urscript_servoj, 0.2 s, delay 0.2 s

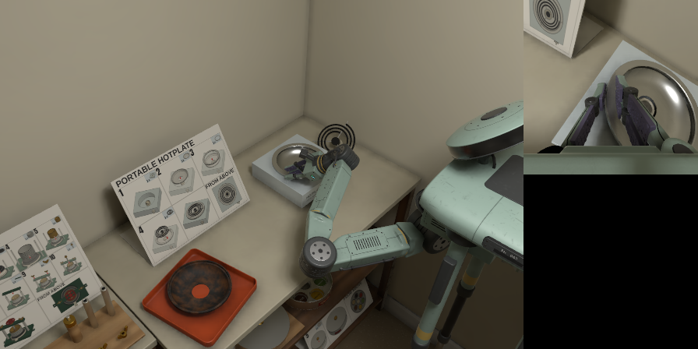R joints -68 89 73 136 129 91 -96, 736 52 93, 76 18 -62, 43 -86 27, 16. Torso joints 591. Camera -141 1058 1256, 54 -53 -66, -70 -71 -1
servoj([-1.1939, 1.5574, 1.2812, 2.3739, 2.2558, 1.5939, -1.6776])
rq_move(222)
set_torso([0.591])

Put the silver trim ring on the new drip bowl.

servoj([-1.1949, 1.5566, 1.2815, 2.3754, 2.2572, 1.5931, -1.6782])
rq_move(192)
